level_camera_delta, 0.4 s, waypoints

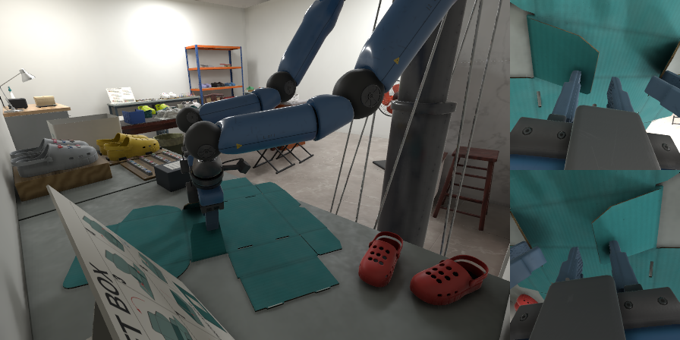R -164 325 674, 12 94 -32, -30 34 89, 38. L -125 326 563, -10 94 33, -31 -34 89, 38. Base. Camera 387, -2 34 94, 100 4 0

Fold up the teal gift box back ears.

R506531487491500498500 L496530513508500504501 B500500500
